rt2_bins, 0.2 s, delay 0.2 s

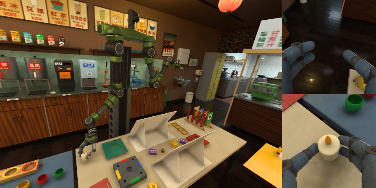R 247 -584 42, 38 -67 -64, -86 -51 2, 32, tips 0 -25 146, 12 23 147, -12 24 147. L 264 682 571, 9 82 -56, 99 -11 0, 50, tips 0 34 146, 12 -33 147, -12 -33 147. Base. Camera 929 -825 722, -62 72 -31, 74 67 7

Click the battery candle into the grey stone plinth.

0 129 128 138 128 128 128 228 128 139 121 128 119 123 128 119 123 128 128 128 128 128 128 153 128 128 128 128 128 128 128 128 128 128 128 128
